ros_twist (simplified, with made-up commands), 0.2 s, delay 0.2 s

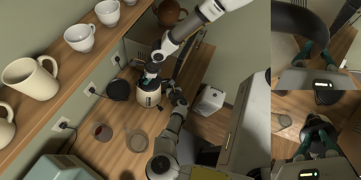R 520 -51 290, 21 17 -96, 60 -80 -1, 17. L 415 -148 177, 54 -72 -43, -80 -60 -1, 14. Camera 354 248 837, 29 -36 -89, -86 -51 -7

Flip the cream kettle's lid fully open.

right_twist: {linear: {x: -0.007, y: -0.011, z: 0.053}, angular: {x: 0.00, y: 0.00, z: 0.00}}
right_gripper: {position: 0.000}
left_twist: {linear: {x: 0.000, y: 0.000, z: 0.000}, angular: {x: 0.00, y: 0.00, z: 0.00}}
left_gripper: {position: 0.000}
